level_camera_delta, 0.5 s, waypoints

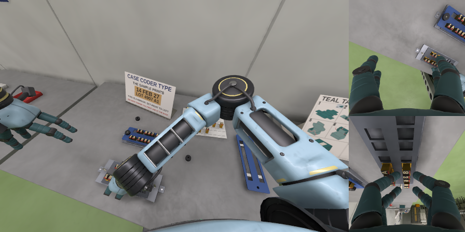R -202 479 113, -49 86 14, -27 0 -96, 24, tips 19 -20 131, 19 20 131, -19 20 131, -19 -20 131. L -389 306 189, 0 100 0, 99 0 17, 112, tips 19 66 131, 19 -66 131, -19 -66 131, -19 66 131. Base. Camera 541, 0 74 67, 100 0 0

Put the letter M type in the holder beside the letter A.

R654483611500494499499t500501500i500500500m500500500r500500500 L500500500 B500500500
